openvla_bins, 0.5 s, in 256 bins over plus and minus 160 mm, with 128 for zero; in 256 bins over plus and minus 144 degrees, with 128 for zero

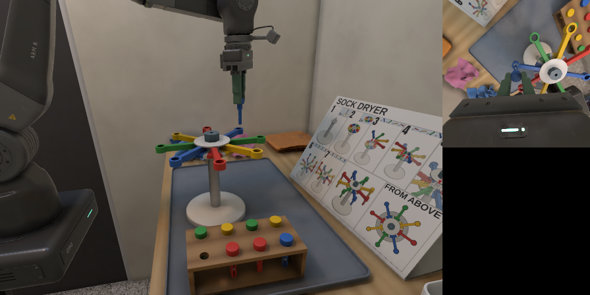R 48 -131 633, 4 93 36, -36 35 -87, 22. Base. Camera 396, -4 -93 -36

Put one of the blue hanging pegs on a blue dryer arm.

126 142 136 128 128 128 0 128 128 128
